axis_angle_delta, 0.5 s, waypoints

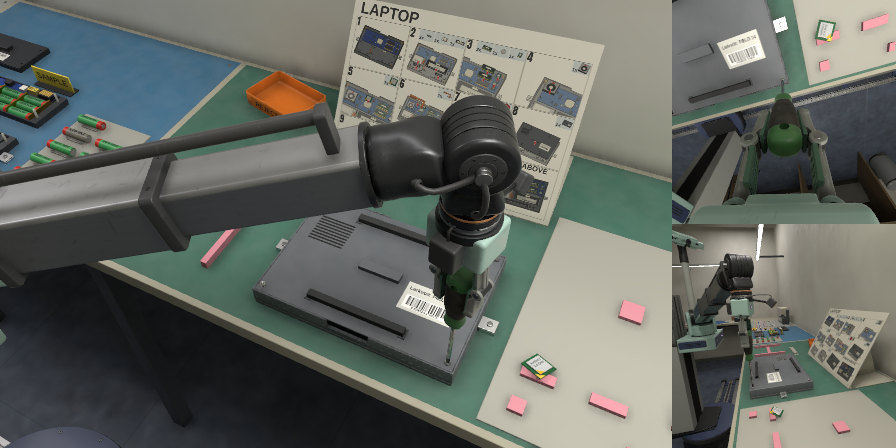R 387 -738 201, 0 0 -100, -26 -97 0, 31. Base. Camera -59 -847 820, 58 35 -74, 46 -88 -6

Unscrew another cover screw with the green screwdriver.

position: 0.5 -0.1 -0.4; rotation: 0.00 0.00 1.00 77.4; gripper: 2.2
base: 0.0 0.0 0.0
